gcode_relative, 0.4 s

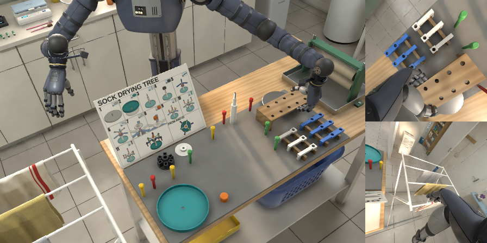R 546 -240 1128, 0 0 -100, 100 0 0, 96, tips 15 -12 123, 21 106 124, 4 106 125, -13 107 122, -28 104 102. L 257 656 967, -57 -48 -67, -51 -43 74, 72, tips 15 -4 124, 21 -90 125, 4 -90 125, -12 -91 122, -28 -92 108. Base. Camera 1439 382 1984, -69 -14 -71, -15 99 -5

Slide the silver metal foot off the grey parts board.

T2 G91 G1 X-5.9 Y-9.0 Z22.1 A2.3 B-2.1 C-10.8 S91.0
T2 M100 (thumb) -0.1 10.0 0.0
T2 M100 (index) 0.1 -9.9 -0.2
T2 M100 (middle) 0.2 -9.6 0.0
T2 M100 (ring) 0.0 -9.2 0.0
T2 M100 (little) 0.1 -7.1 -3.0
